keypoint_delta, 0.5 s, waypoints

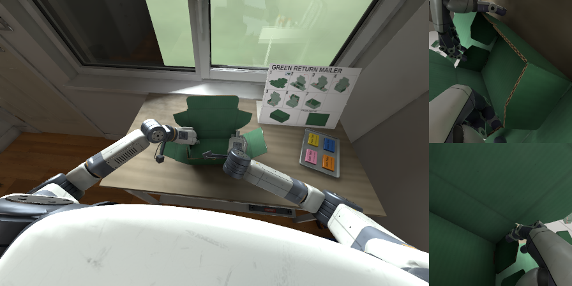R 83 587 337, 4 98 20, 19 -20 96, 96, tips 15 -21 118, 21 118 116, 4 131 108, -13 116 116, -28 113 96. L -116 598 396, 0 90 44, -100 0 1, 0, tips 16 -37 106, 19 -51 108, 6 -45 63, -10 -43 56, -22 -42 51. Base. Head 10 57. Camera 1376, 0 84 55, 100 0 0

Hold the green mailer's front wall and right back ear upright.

R502510506499495485498508488t501501500i500500500m500490506r500500500l500500500 L484456501490508485530505483t499519501i497480499m500502504r500502504l501502503 B500500500 E501499
